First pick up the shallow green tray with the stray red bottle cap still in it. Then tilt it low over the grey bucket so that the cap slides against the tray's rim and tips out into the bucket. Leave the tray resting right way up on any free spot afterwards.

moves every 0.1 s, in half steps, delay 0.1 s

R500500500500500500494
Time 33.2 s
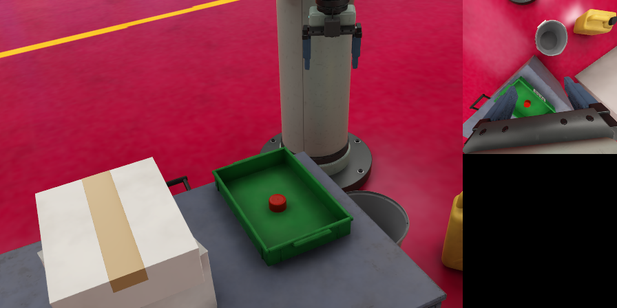C536 R541629503500600500599500485094e543572528

R493502494498498500500
R481506485494496499489
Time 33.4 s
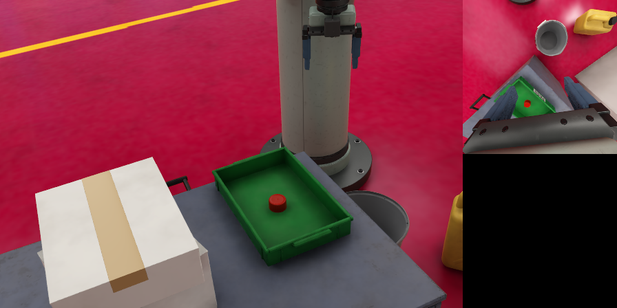C536 R541629503500600500599500486094e543572528

R460512469490492499500
R440518454484486498483
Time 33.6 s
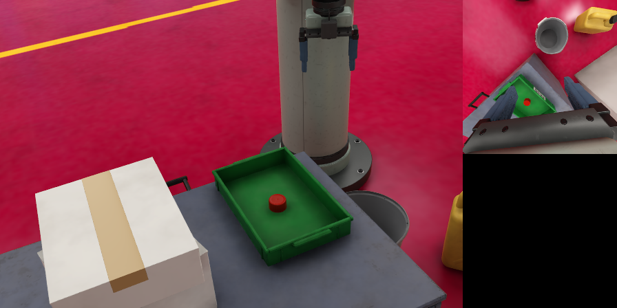C536 R539629501501600497599499488091e542573528

R420524440478482496500
R407530429472478497493
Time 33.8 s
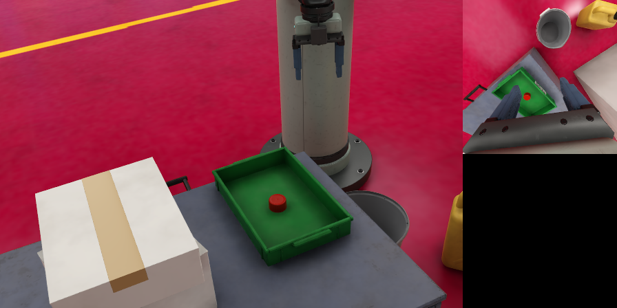C536 R531632496502600491600497494077e536574526

R401534425472478497500
R400536423472478497494
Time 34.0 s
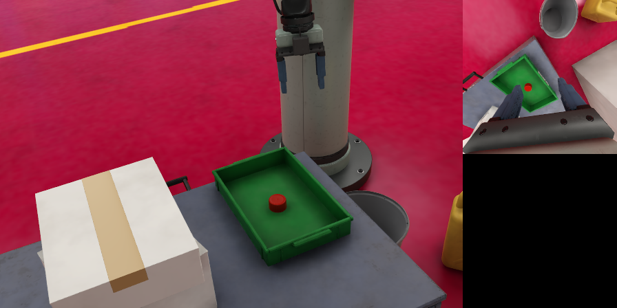C536 R521635488505598481600496502071e527578524

R402540423470478496500
R402542423469476498495
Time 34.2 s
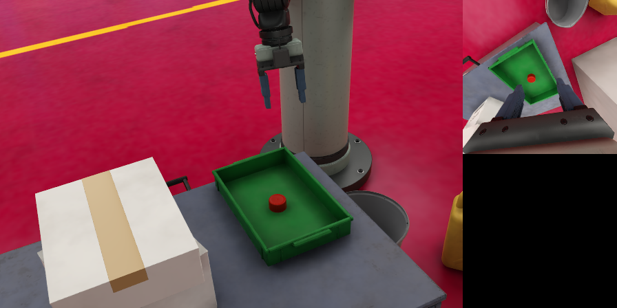C536 R510639480508596471599495511065e516582521

R405544428471478499500
R408546431472478497494
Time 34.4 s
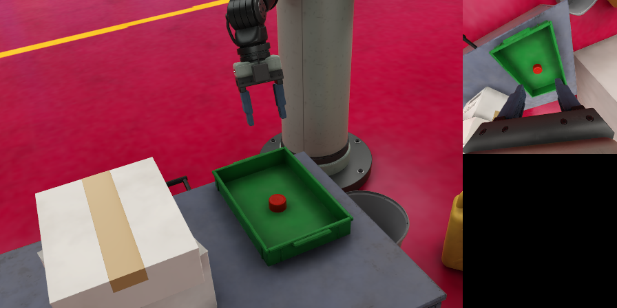C536 R500644472512592462598496520060e505588518

R417550437474480497500
R430552445476482498494
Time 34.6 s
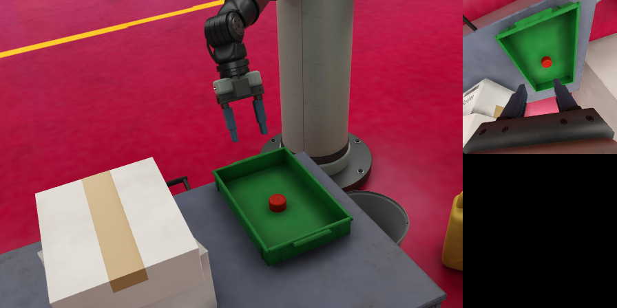C536 R490649464517587454596497528054e494594514

R448544460482486497500
R462538472486488498494
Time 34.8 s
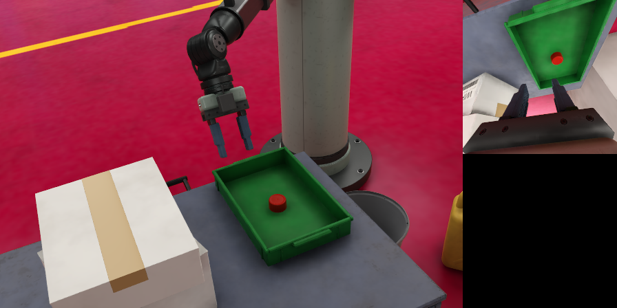C536 R483654459520583448594498534048e485601512

R480524482490492499500
R490516491
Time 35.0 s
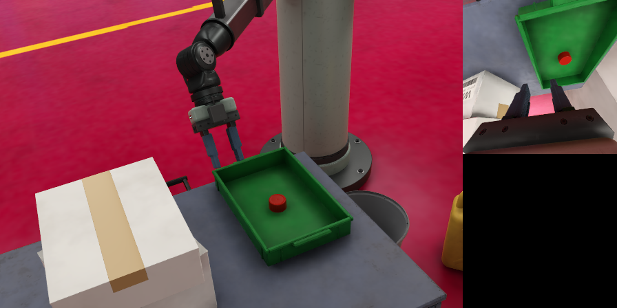C536 R480658456523581445592500538042e479606510

hold
hold
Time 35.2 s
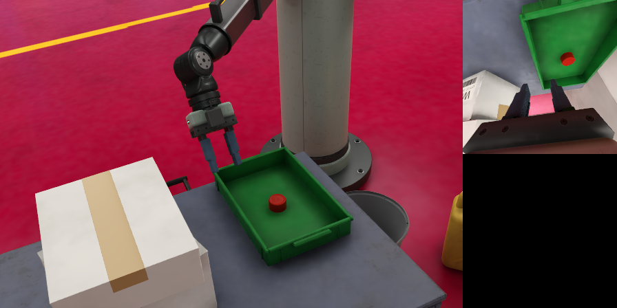C536 R479659456523580445592500539042e477609510

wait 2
R502518492
R504540485
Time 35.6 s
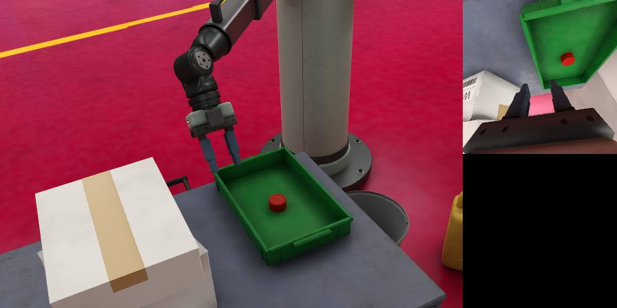C536 R479659456523580445592500539042e477609510

R506562477
R506574477
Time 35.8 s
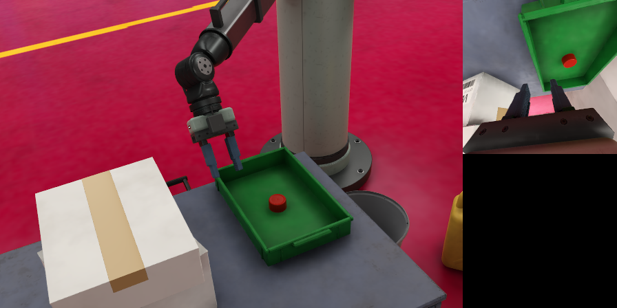C536 R480663454523580445592500539042e477612508

R505576479
R503566486500500500492
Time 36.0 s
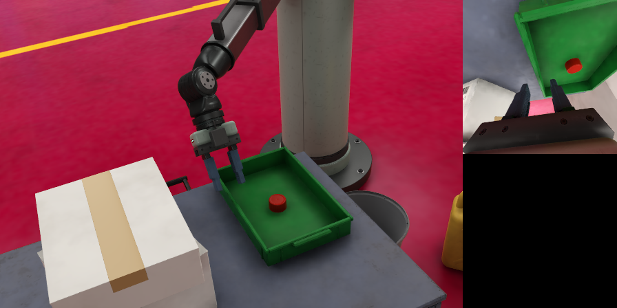C536 R481673451523580445592500539042e478623504

R502550492
R501534496500500500482
